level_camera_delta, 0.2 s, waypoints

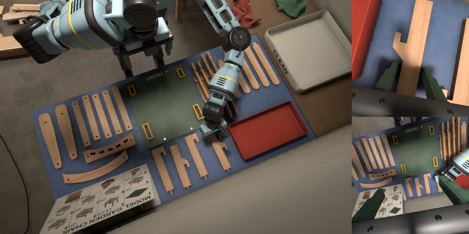R -61 597 356, 0 100 0, 93 0 38, 110. L 216 1097 212, 17 91 -39, -92 0 -39, 50. Base. Camera 1112, 3 96 28, 100 -3 0

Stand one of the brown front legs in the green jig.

R500499501500500500500 L500500500500500499460 B500500500
